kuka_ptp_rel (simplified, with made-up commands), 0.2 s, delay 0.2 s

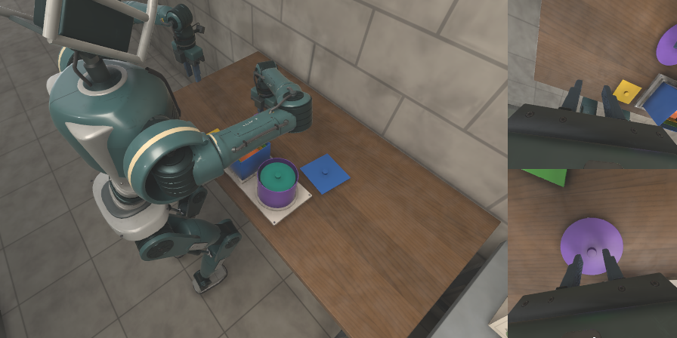R joints 88 8 -107 75 -87 73 59, 487 5 40, -1 0 -100, 14 -99 0, 37. L joints 85 64 -76 132 -85 98 -103, 331 231 179, 0 0 -100, 15 -99 0, 37. Torso joints 375. Base. Camera -16 -582 811, 34 45 -83, 78 -62 -2

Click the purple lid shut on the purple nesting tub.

R: PTP_REL {A1 -0.38, A2 -0.07, A3 -0.12, A4 -0.26, A5 -0.29, A6 -0.45, A7 -0.09}
R: GRIP(13.8)
